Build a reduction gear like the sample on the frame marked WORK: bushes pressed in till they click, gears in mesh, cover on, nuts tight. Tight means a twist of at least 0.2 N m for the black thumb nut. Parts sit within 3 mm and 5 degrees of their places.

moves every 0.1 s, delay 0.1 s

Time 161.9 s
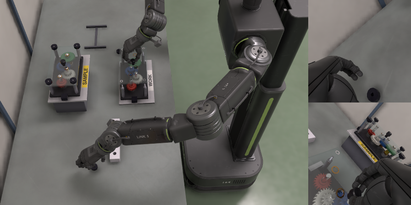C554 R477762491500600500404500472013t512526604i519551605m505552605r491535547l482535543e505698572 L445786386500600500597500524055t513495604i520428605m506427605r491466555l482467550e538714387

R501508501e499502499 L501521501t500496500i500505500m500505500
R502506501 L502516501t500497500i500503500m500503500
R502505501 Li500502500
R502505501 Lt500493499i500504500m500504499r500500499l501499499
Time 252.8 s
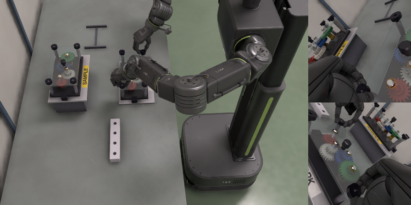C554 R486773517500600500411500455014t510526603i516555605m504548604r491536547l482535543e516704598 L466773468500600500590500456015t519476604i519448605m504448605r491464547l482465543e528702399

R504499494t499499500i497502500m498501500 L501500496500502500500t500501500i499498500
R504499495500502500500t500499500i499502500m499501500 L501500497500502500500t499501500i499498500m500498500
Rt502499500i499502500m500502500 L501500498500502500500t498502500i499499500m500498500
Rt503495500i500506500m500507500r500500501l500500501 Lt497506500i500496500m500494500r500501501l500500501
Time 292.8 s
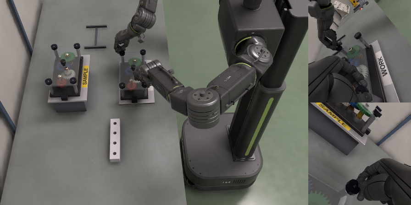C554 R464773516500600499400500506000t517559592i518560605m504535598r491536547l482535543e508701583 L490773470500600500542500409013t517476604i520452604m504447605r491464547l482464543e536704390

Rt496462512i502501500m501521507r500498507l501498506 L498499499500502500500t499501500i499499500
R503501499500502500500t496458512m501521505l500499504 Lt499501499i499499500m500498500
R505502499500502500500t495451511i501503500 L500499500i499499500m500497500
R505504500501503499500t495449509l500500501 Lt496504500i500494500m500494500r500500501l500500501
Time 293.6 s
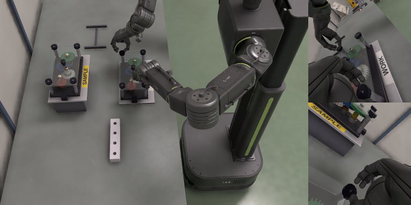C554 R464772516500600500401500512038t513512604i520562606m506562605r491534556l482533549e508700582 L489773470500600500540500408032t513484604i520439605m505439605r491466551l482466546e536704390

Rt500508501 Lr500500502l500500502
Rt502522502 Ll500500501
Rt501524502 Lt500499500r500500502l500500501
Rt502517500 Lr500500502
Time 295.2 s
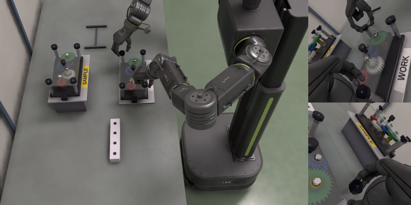C554 R464774516500600500414500449032t513519605i520565605m505562605r491534556l482533550e513700592 L489773470500600500586500449032t513483605i520438606m505439605r491466555l482467550e535706390

Rt500502499i499495499m500499500 Lt500498500i500502500m500501500
R501499497t500507499i500498499m500495500 L502499499t500494500i500506500m500505500
R499498493i500499500 L502500497
R499498492t500504500i501500500m500501500 Lt500494500i500506500m500505500
Rt501504500i500501500m500502500 Lt500500499i500506500m500505500
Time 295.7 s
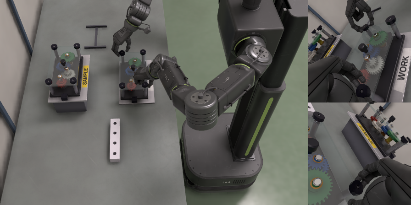C554 R464773515500600500414500449028t511522604i520564605m505560605r491534556l482533550e513700591 L490773470500600500586500449024t513480605i520443606m505442605r491466555l482467550e536706390

Li500506500m500503500
Rt501503500 L501500499t501487497i499507498m500506498
Rt501501499i500499500m500498499r500500499 Lt503469488i498515494m500514493r500500498l501500498
Rt502514495i499492499m500492497r500500498l500500499 L502500499499501500500t506456475i496523489m499521488
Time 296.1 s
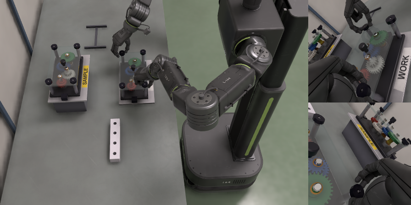C554 R464773514500600500414500449027t512524604i520565605m505561605r491534556l482533550e512700590 L489773469500600501586500449020t513479604i520446606m505445606r491466555l482467550e536706390

R501499499500504500500t504530486i499483497m499484494r500500497l500500498 L501500499499504500500t506459476r500500497
R500499499500508500500t507542474i498476493m499478490 L501500500500509500500t505460477l501500498
R500499498500513500500t507541473r500500497l501500498 L500499500500513500500t506459475i492522489m499522488r500500498
R500499498500516500500t507541473i498481493m499477490l501500498 L499499499500516500500t506457472m499525486r500500498l500500498
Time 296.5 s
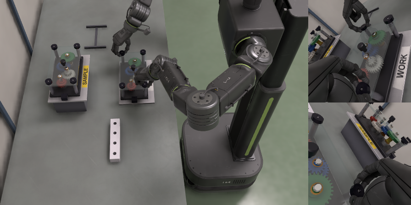C554 R464773514500600500412500453017t512528603i520557604m505558604r491534553l482533548e512700590 L490773469500600500583500444014t513474604i525451604m505445605r491466552l482467547e537706389

R500499498500516500500i497482493r500500498 L499499499500516500500r500500498l500500498
R500499498500515500500t508541472m497477489r500500498l500500498e495498490 L498500498500514500500i494522488r500500498
R500499497500513500500m495476488r500500498l500500498 L498500498500512500500i494523488r500500498l500500498
R500499497500511500500 L498499498500511501500
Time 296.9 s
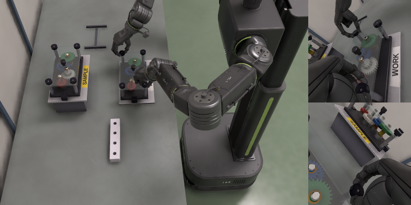C554 R464773514500600499405500467017t510527603i521556604m510558605r492534551l482533546e511701588 L490773469500600500573500432014t515474604i521448605m503446605r492466550l482467545e537705389

R500499499500509500500t513542472i497484494r500501498l500500498 L498499498500509501500
R499499499500508500500 L498499499500508500500t502458473i493524488m501523487r500499498l500499499
R499499500500507500500 L499499499500507500500
R499499500500507501500 L499499499500506500500
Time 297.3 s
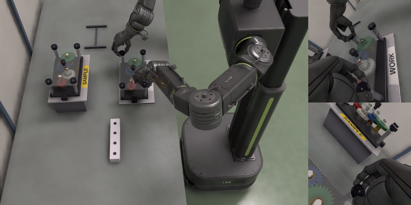C554 R464773513501600499402500478016t507528603i520555604m502558605r492534549l482533544e509700586 L490773469500600500565500424014t518474604i523448605m503447605r492466549l482466544e537704389

R499499500500507501500t515542471i497483494r500501499l500501499 L499500499500506500500
R499499499500507500500 L499500500500506500500
R499499499500506500500i497482493m503479490r500501499 L499500500500505500500
R499499499501505500500 L500499500500504500500t498458472i494526487m500521488r500499499l500499499
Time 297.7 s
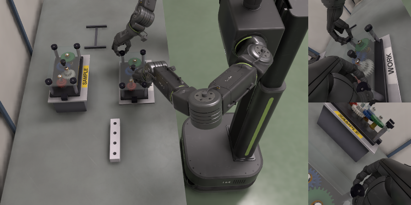C554 R464773513500600499401500486015t507528603i520556604m501556604r492535548l482534543e509701584 L489773469500600500559500419014t520474604i522447605m504448604r492465548l482466543e537704389

R499499499501504500500 L500499500500504500500
R499499499500503500500t516541471i496481492m506482491r500501499l500501500 L500500500500504500500
R499499499500503500500 Lt497458473i495525488r500499500
L499500498
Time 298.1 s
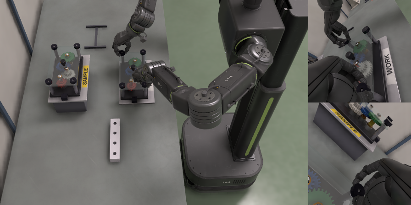C554 R464773514500600500401500490014t508529603i522555604m500555604r492536547l482535543e508701583 L490773469500600500555500417014t519474604i520448605m505447605r492465547l481465542e537704389

R500499496 Lt496457472i496523488m499521488
Ri495478491
hold
hold
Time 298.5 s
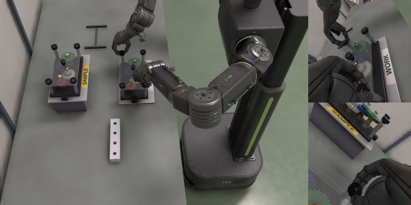C554 R464773515500600500400500492016t511528603i520557605m508555604r492536547l481535543e508701584 L490773470501600500554500416014t518475604i520449605m503447605r492464547l481465542e537704389

R501499494500500500500t509531484i498485495m497487494 L498500497500501501500t498468485i497515494m501516492
R501499494500501500500t502508498i500496499m499497499 Lt498492498i499504499m501504499
R500499494500502500500t500499500i501500500m501501500 L498500497500502500500t500501500i500499500m500499500
R500499495500502500500t501499500i501501500m502501500 L498500497500502500500t499501500i500499500m500498500
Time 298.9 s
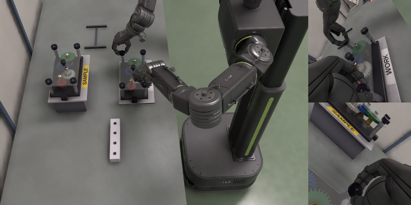C554 R464773515500600500400500492017t510527604i520558605m506556604r492536547l481535543e508701583 L490773469500600500554500416015t518475604i521448605m503447605r492464547l481465542e537704389

Rt502499499i501502500m501502500 L499500498500502500500t499501500i500499500m500498500
Rt503500499i500503500m501501499 Lt498501500i500499500m500498500
Rt503494500i500507501m500505500r500500501l500500501 Lt497506499i499495499m500494500r500500501l500500501
Rt502492500i500505500m499506500r500497503l501497503 Lt495508499i499493499m501493500r500503503l501502504
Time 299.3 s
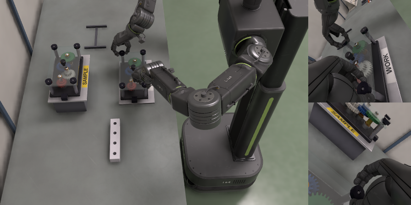C554 R464773513500600500400500494024t511523603i520560605m508559604r492536547l481535543e508701582 L489773469500600500552500414022t518478605i522443606m503444605r492464547l481465542e537704389

Rt502493501i500503501m498505501r500499504l500499503 Lt495506500i498493499m501495500r500502505l500501503
Rt501497501i500499500m498500501r500498504l501498505 Lt497502500i499497500r500501503l500501504
Ri499497500r500500505 Lm501500500r500500502l500500502
Rt500501500m499497500l501499503 Lt499498500r500500502
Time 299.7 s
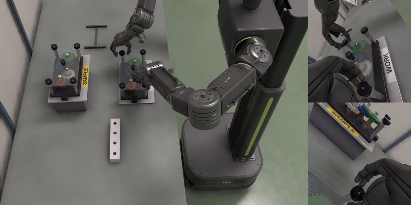C554 R464773513500600500400500494036t513516604i521564605m507564605r492535551l482533546e508701582 L489773469500600500552500414035t514485604i520437605m504438605r492466551l481466546e537704389

R502500502r500500503 L502499501i500501500l501501503
Rt500501500l500500501 Lr500500502
Rl500500501 Lr500500502
hold
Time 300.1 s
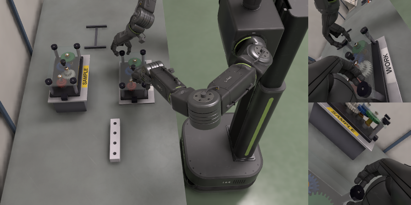C554 R464773513500600500400500494032t513517604i520562605m506561605r492534555l482532549e508701583 L489773469500600500552500414032t513483604i520438605m505439605r492466553l482467549e537704389

Lr500500502
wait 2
R501499500500487500500 L502500501500487500500
R501499500500474500500e507499514 L502500501500473500500
R501499501499464500500 L502499501500462500500
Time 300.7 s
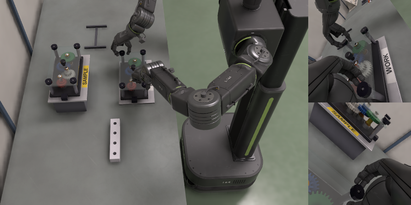C554 R464773513501600500400501491032t513517605i520562605m506561605r492534555l482532550e508701583 L489773469500600500554500416032t513483604i520438605m505439605r492466556l482467550e537704389

R501499501499463501500 L501498502500461501500
R500498501499472501500 L499498501501471501500
L499498501
L500499500501493501500
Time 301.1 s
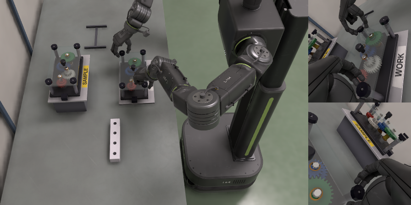C554 R464773513500600500412500452032t513517605i520562605m506561605r492534555l482532550e512700590 L489773469500600500584500446032t513483604i520438605m505439605r492466556l482467550e536706390

hold
hold
hold
hold
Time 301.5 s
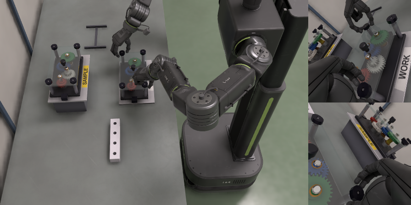C554 R464773513500600500414500450032t513517605i520562605m506561605r492534555l482532550e512700590 L489773469500600501586500449032t513483604i520438605m505439605r492466556l482467550e536706389

hold
R501500500
L501500500
R502500499
hold
L501500500
R501500500
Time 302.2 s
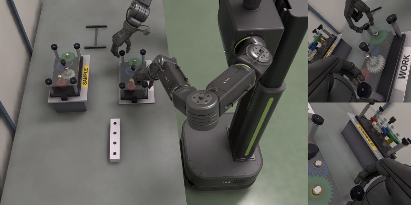C554 R464773513500600500414500450032t513517605i520562605m506561605r492534555l482532550e512701590 L489773469500600501586500449032t513483604i520438605m505439605r492466556l482467550e536706389

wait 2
R500499502t500505500i500496500m500495500e500497498 Lt500496500i500504500m500505500
R499499503500499500500 L502499500499501500500e499496502
R499499503t500505500i500496500m500495500 Lm500505500
Rt500505500i500496500m500495500 Lt500497500i500504500m500505500
